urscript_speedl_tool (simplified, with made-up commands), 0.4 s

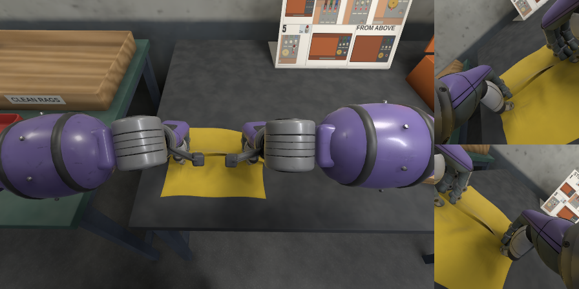R 78 426 276, 0 100 2, -9 -2 100, 2, tips 15 32 122, 21 49 123, 4 49 124, -13 50 122. L -85 425 277, 0 100 2, -9 2 -100, 14, tips 15 -31 124, 21 -54 126, 4 -66 126, -12 -56 122. Base. Head 0 54. Camera 440, 0 81 59, 100 0 0

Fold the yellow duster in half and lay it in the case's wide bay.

right: speedl(in_tool([0.001, 0.000, 0.003, 0.00, 0.00, 0.00]), a=5)
right: rq_move(255)
right: set_thumb([0.001, 0.014, -0.003])
right: set_index([-0.001, -0.016, -0.002])
right: set_middle([0.002, -0.012, -0.001])
right: set_ring([0.000, -0.004, 0.000])
left: speedl(in_tool([0.000, 0.002, -0.005, 0.00, 0.00, 0.00]), a=5)
left: rq_move(253)
left: set_thumb([0.001, -0.008, 0.000])
left: set_index([0.000, 0.011, -0.002])
left: set_middle([0.000, 0.019, 0.000])
left: set_ring([0.000, 0.016, 0.000])
set_base([0.000, 0.000, 0.000])
set_head([0.00, 0.00])
